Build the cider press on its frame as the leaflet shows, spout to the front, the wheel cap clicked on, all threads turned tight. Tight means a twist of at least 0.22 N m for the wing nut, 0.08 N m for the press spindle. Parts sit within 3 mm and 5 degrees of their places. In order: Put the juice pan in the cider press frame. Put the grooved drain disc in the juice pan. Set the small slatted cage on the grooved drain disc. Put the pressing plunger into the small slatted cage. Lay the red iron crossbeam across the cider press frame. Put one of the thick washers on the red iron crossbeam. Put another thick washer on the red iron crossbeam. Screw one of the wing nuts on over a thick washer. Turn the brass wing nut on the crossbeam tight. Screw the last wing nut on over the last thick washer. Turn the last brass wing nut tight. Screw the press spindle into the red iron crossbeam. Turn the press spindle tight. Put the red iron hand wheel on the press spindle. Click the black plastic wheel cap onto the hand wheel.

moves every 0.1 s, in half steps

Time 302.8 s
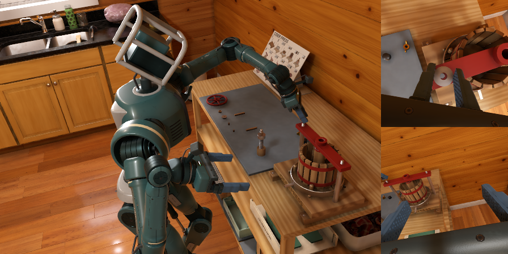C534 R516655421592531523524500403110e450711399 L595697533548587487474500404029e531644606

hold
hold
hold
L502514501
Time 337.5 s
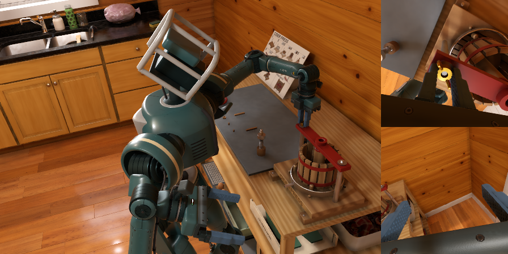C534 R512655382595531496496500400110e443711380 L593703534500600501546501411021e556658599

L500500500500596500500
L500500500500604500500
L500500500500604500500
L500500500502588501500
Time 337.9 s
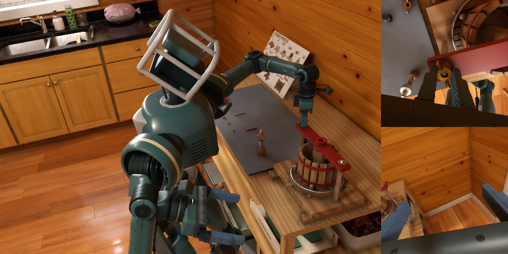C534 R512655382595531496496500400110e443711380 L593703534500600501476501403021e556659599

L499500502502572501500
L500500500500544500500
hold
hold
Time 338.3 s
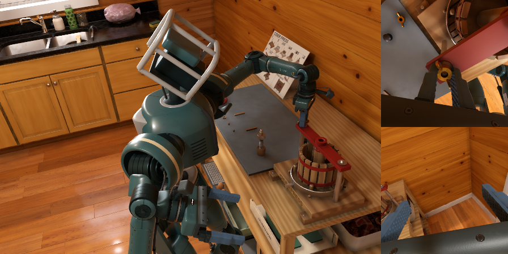C534 R512655382595531496496500400110e443711380 L593703534500600501446501416021e556659599

hold
L500500500500504500511
hold
hold
hold
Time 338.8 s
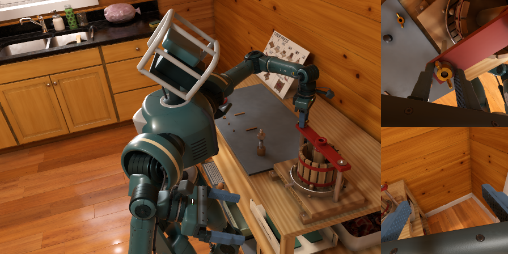C534 R512655382595531496496500400110e443711380 L593703534500600501445501416032e556659599

hold
hold
L499482502
L501462503500500500505e502488497
L507456515500498500500e498488499
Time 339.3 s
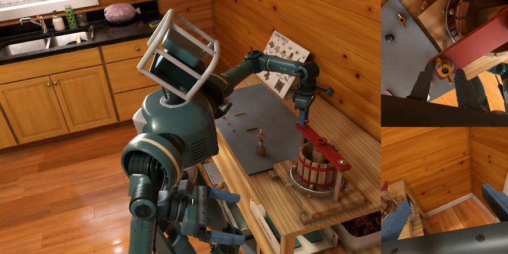C534 R512655382595531496496500400110e443711380 L593699534500600501445501416037e556658599

L515466532500494500500e490492508
L530490555499490502500
L544514569499486502500
L550542568500484500500
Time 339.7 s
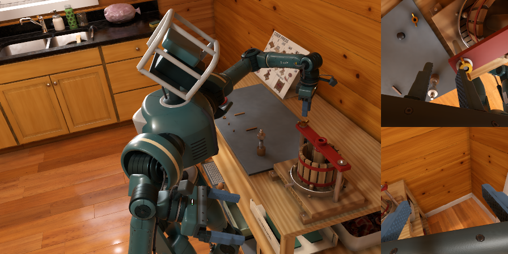C534 R512655382595531496496500400110e443711380 L599696544499600500451500413037e552658601

L550562561501480498500
L548576550501480498500
L547586542500478500500
L542590531500478500500
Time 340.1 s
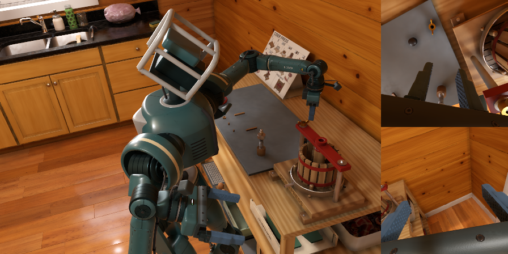C534 R512655382595531496496500400110e443711380 L609711556499600500464500407037e551660603

L538594526501480498500
L534594521501480498500
L534596518501480498500
L530594513498484499500
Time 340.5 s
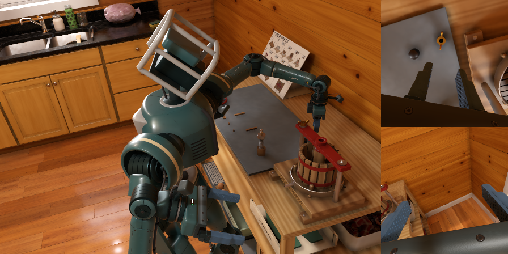C534 R512655382595531496496500400110e443711380 L617731561499600501478501402037e554663600

L526586508498488499500e524512480
L518564505501490498500
L512540504501494498500
L503520502
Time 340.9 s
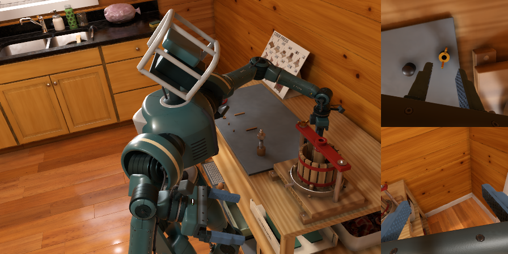C534 R512655382595531496496500400110e443711380 L621746562499600501485501401037e558665596

hold
hold
hold
hold
L500522500500498500500
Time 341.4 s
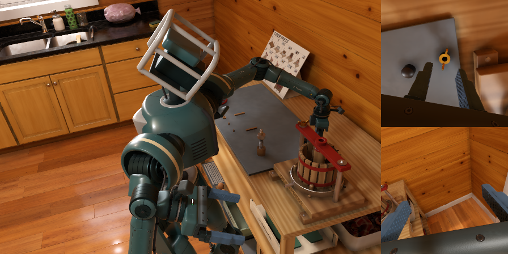C534 R512655382595531496496500400110e443711380 L621746562500600501485501401037e558665596

L498546499
L498556499500498500500
L501550498498498499500
L500544500
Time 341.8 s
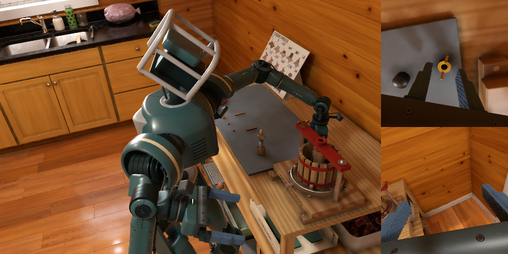C534 R512655382595531496496500400110e443711380 L620756562500600500487500401037e560668594

L500536500
L500522500
hold
hold
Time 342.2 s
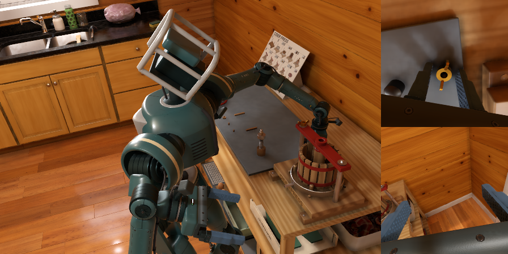C534 R512655382595531496496500400110e443711380 L620762562500600500487500401037e561670593

L500500500501500498463
hold
hold
hold
